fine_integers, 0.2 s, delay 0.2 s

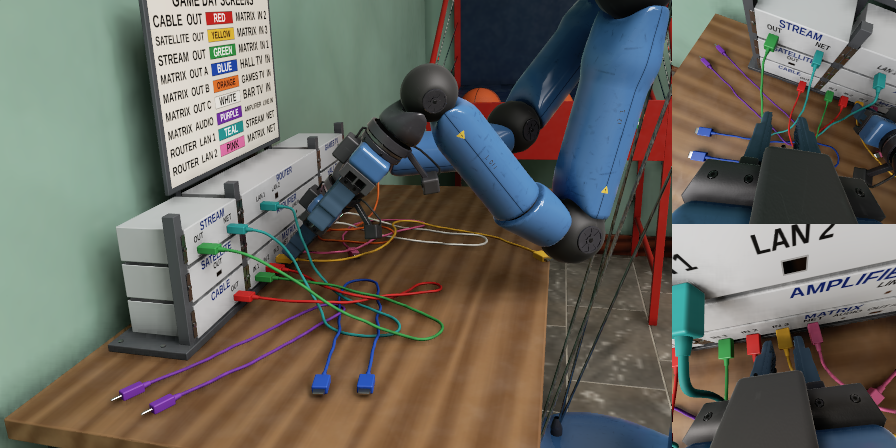R 611 233 48, 66 0 -75, 0 -100 0, 27. L 484 423 174, 67 12 -73, 18 -98 0, 32. Base. Camera 168 1279 446, 31 -90 -30, -95 -31 -6
61078,23262,4835,-29360,-1,-11062,2681,48435,42341,17392,-28522,-2509,-11179,3182,0,0,0

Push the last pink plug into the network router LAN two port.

55836,22551,9197,-28967,-2297,-10507,2681,48371,42327,17439,-28513,-2509,-11191,3182,-15,-3,2
